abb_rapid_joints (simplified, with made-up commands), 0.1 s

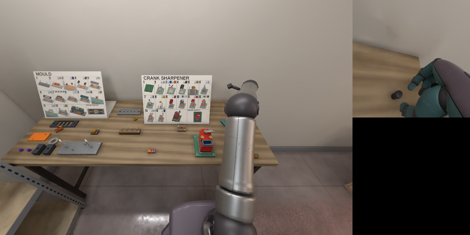R joints 11 56 -25 54 23 37 -3, 737 -280 832, 0 0 -100, 87 -50 0, 13, tips 15 27 124, 16 67 125, 6 44 74, -10 40 66, -22 39 60. Torso joints 529. Base. Head 0 45. Camera 25 153 1417, 71 0 -71, 0 -100 0
MoveAbsJ [11.4,56.1,-24.7,53.9,23.1,36.8,-3.2], v10, fine, tool0;
g_MoveTo 13.5;
Set_thumb [15.4,26.8,124.2];
Set_index [15.6,67.1,125.0];
Set_middle [6.3,43.6,74.2];
Set_ring [-9.7,40.1,66.1];
Set_little [-21.6,39.0,59.9];
Set_torso [528.5];
Set_base [0.0,0.0,0.0];
Set_head [0.1,44.8];

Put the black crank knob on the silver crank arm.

MoveAbsJ [11.1,57.1,-24.8,53.4,23.1,36.3,-2.8], v40, fine, tool0;
Set_thumb [15.3,26.9,124.2];
Set_index [15.5,67.4,125.0];
Set_middle [6.2,43.5,74.2];
Set_ring [-9.8,40.1,65.3];
Set_little [-21.4,39.1,60.0];
Set_base [0.0,0.1,0.0];
